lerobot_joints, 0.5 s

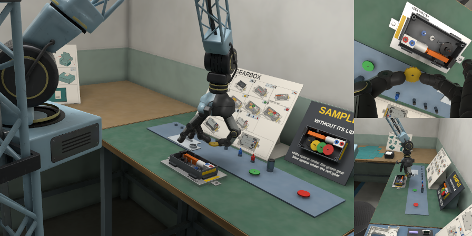R joints 36 39 23 115 -29 30 -90, 622 -184 89, 1 -1 -100, -13 99 -1, 26, tips 0 -27 158, 30 108 170, 0 23 160, -30 99 175. Torso joints 539. Camera -465 -759 579, 79 53 -32, 57 -82 5
{"j1.pos": 36.3, "j2.pos": 39.0, "j3.pos": 22.5, "j4.pos": 115.3, "j5.pos": -28.9, "j6.pos": 30.1, "j7.pos": -90.3, "grip.pos": 17, "thumb_x.pos": 0.0, "thumb_y.pos": -26.6, "thumb_z.pos": 158.1, "index_x.pos": 30.3, "index_y.pos": 107.8, "index_z.pos": 170.0, "middle_x.pos": 0.0, "middle_y.pos": 22.8, "middle_z.pos": 160.2, "ring_x.pos": -30.3, "ring_y.pos": 98.7, "ring_z.pos": 174.6, "t1.pos": 539.3}

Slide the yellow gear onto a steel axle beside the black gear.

{"j1.pos": 30.7, "j2.pos": 36.4, "j3.pos": 19.6, "j4.pos": 126.7, "j5.pos": -33.9, "j6.pos": 21.3, "j7.pos": -86.7, "grip.pos": 7, "thumb_x.pos": 0.0, "thumb_y.pos": -20.9, "thumb_z.pos": 155.9, "index_x.pos": 30.3, "index_y.pos": 103.3, "index_z.pos": 172.0, "middle_x.pos": 0.0, "middle_y.pos": 15.7, "middle_z.pos": 157.7, "ring_x.pos": -30.3, "ring_y.pos": 94.3, "ring_z.pos": 176.7, "t1.pos": 539.3}
